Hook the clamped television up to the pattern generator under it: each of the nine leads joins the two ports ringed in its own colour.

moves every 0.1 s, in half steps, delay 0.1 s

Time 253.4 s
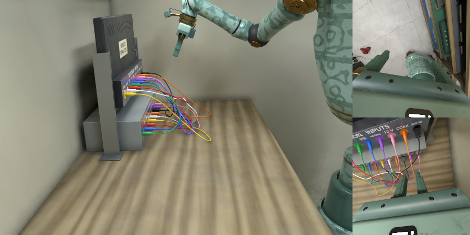C518 R501550605463593503507500600023e585533602 L630591378500600499423501564110e658564439

hold
hold
hold
hold
hold
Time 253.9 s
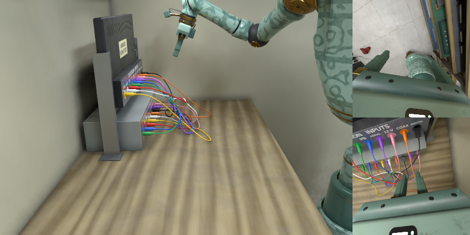C518 R501550605463593503507500600023e585533602 L630591378500600499423501564110e658564439

hold
hold
hold
hold
hold
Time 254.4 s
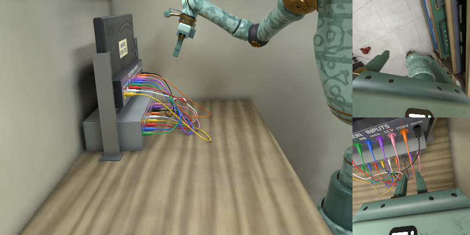C518 R501550605463593503507500600023e585533602 L630591378500600499423501564110e658564439

done
